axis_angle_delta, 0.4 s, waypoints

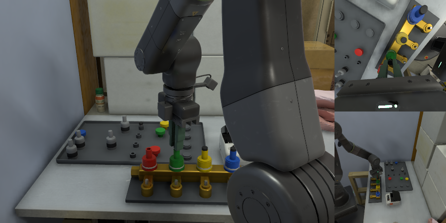R 421 18 867, 5 2 -100, -98 -21 -5, 13. Base. Camera -186 249 1228, 87 -30 -39, -33 -94 -1

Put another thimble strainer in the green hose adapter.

position: 0.0 0.0 -0.6; gripper: 1.0
base: -0.1 0.0 0.0
